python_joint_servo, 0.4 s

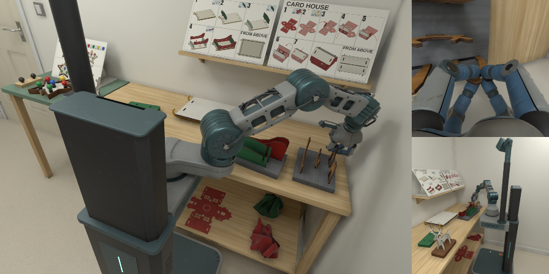R joints 80 -21 52 65 -30 44 14, 493 -567 908, 43 -2 -90, 61 -74 30, 9, tips 0 -13 156, 14 0 156, 0 14 157, -14 0 157. Torso joints 589. Base. Camera -475 -316 1487, 78 27 -57, 37 -93 6
arm.servo_j([1.388, -0.375, 0.900, 1.131, -0.515, 0.776, 0.243])
arm.gripper.move(0.009)
arm.move_thumb(0.000, -0.013, 0.156)
arm.move_index(0.014, 0.000, 0.156)
arm.move_middle(0.000, 0.014, 0.157)
arm.move_ring(-0.014, 0.000, 0.157)
torso.move(0.589)
base.move(0.000, 0.000, 0.000)

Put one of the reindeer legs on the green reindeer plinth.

arm.servo_j([1.368, -0.368, 0.707, 1.177, -0.599, 0.899, 0.362])
arm.gripper.move(0.000)
arm.move_thumb(0.000, -0.003, 0.151)
arm.move_index(-0.002, 0.000, 0.147)
arm.move_middle(0.000, -0.003, 0.147)
arm.move_ring(0.002, 0.000, 0.147)
